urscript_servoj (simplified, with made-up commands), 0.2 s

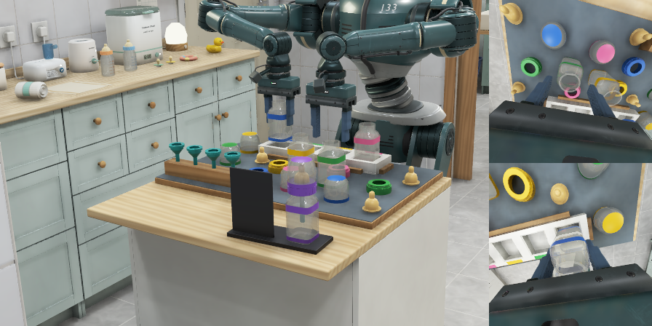R joints 99 42 -106 120 -89 78 -102, 376 -142 917, 0 0 -100, -1 -100 0, 55. L joints 94 23 -97 74 -85 86 -131, 547 113 948, 0 0 -100, -3 -100 0, 68. Torso joints 377. Base. Camera 2009 924 1401, -77 -56 -30, -58 81 -4
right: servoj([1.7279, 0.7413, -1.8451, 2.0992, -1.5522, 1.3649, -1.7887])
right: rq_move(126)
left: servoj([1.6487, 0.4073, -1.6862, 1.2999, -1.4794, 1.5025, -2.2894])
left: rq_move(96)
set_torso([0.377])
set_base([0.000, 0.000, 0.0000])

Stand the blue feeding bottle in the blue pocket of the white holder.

right: servoj([1.6980, 0.7380, -1.8591, 2.0951, -1.5907, 1.3372, -1.7917])
right: rq_move(137)
left: servoj([1.6072, 0.4078, -1.7023, 1.3038, -1.5078, 1.4616, -2.2848])
